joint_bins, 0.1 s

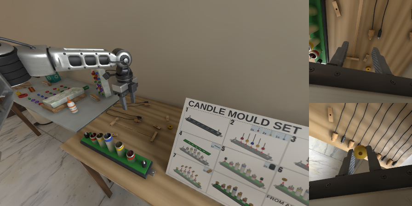R joints 78 110 -74 88 -87 94 -55, 232 -634 947, 0 -1 -100, 56 -83 1, 27. L joints 111 48 -112 90 -76 84 118, 488 272 942, 0 0 -100, 99 -17 0, 53. Torso joints 355. Base. Camera 124 27 1245, 78 25 -58, 30 -95 0

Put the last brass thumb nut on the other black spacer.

132 130 127 151 129 129 133 42 122 114 129 122 128 123 130 118 128 128 128 128
